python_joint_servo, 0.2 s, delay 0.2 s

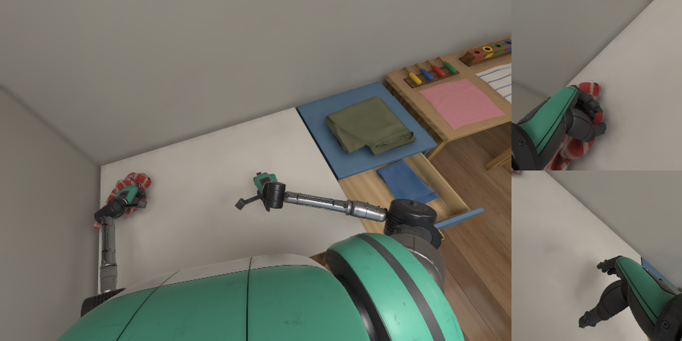R joints 29 47 -60 116 14 -70 64, 424 -133 900, 0 1 -100, 100 1 0, 96, tips 15 -12 123, 21 106 124, 4 106 125, -12 107 122, -28 104 103. L joints 30 22 -9 52 39 -40 -22, 609 343 820, 10 -1 -99, -99 14 -10, 16, tips 16 -29 124, 21 -60 125, 4 -61 125, -13 -58 122, -28 -63 109. Torso joints 382. Base. Camera 45 -63 1714, 51 -8 -86, -30 -95 -9
right.servo_j([0.510, 0.824, -1.046, 2.032, 0.253, -1.224, 1.125])
right.gripper.move(0.096)
right.move_thumb(0.015, -0.012, 0.123)
right.move_index(0.021, 0.106, 0.124)
right.move_middle(0.004, 0.106, 0.125)
right.move_ring(-0.012, 0.107, 0.122)
right.move_little(-0.028, 0.104, 0.103)
left.servo_j([0.521, 0.385, -0.161, 0.915, 0.681, -0.695, -0.392])
left.gripper.move(0.016)
left.move_thumb(0.016, -0.029, 0.124)
left.move_index(0.021, -0.060, 0.125)
left.move_middle(0.004, -0.061, 0.125)
left.move_ring(-0.013, -0.058, 0.122)
left.move_little(-0.028, -0.063, 0.109)
torso.move(0.382)
base.move(0.000, 0.000, 0.000)

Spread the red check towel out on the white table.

right.move_middle(0.004, 0.107, 0.125)
right.move_little(-0.027, 0.104, 0.102)
left.servo_j([0.521, 0.385, -0.160, 0.915, 0.682, -0.695, -0.393])
left.gripper.move(0.002)
left.move_thumb(0.015, -0.037, 0.124)
left.move_index(0.021, -0.051, 0.126)
left.move_middle(0.004, -0.053, 0.125)
left.move_ring(-0.013, -0.048, 0.121)
left.move_little(-0.028, -0.053, 0.109)
